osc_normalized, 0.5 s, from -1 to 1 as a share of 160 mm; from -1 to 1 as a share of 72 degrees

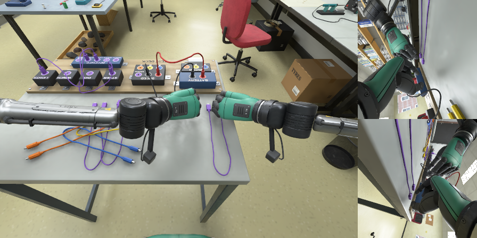R 528 -141 26, 83 2 -56, 1 100 5, 13, tips 15 27 124, 15 66 125, 6 44 74, -10 41 66, -22 39 60. L 515 -20 49, 84 -3 -55, 1 100 -4, 12, tips 15 -28 124, 15 -66 125, 6 -43 74, -10 -40 66, -21 -39 59. Base. Head 0 40. Camera 161 0 402, 64 0 -77, 0 -100 0

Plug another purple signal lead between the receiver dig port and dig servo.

[0.018, 0.010, -0.093, 0.000, 0.000, 0.007, 0.78, 0.001, 0.008, 0.000, -0.003, -0.003, -0.001, 0.000, 0.000, 0.000, 0.000, 0.000, 0.000, 0.000, 0.000, 0.000, 0.000, 0.000, 0.000, 0.000, 0.000, 0.000, 0.75, 0.000, 0.000, 0.000, 0.000, 0.000, 0.000, 0.000, 0.000, 0.000, 0.000, 0.000, 0.000, 0.000, 0.000, 0.000, 0.000, 0.000, 0.000, 0.000, 0.000]
